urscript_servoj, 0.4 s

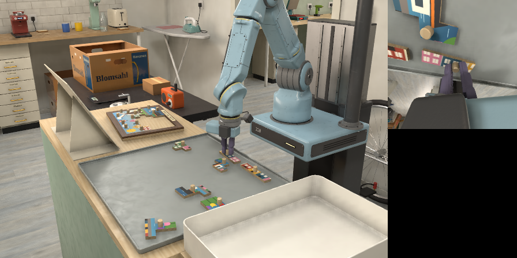R joints -21 34 -1 123 -5 26 -15, 454 141 889, 0 0 -100, 44 -90 0, 13. Torso joints 542. Base. Camera 1134 1109 1417, -46 -81 -36, -86 50 -2
servoj([-0.3627, 0.5997, -0.0220, 2.1522, -0.0884, 0.4534, -0.2559])
rq_move(209)
set_torso([0.542])
set_base([0.000, 0.000, 0.0000])

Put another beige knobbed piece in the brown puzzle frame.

rq_move(253)
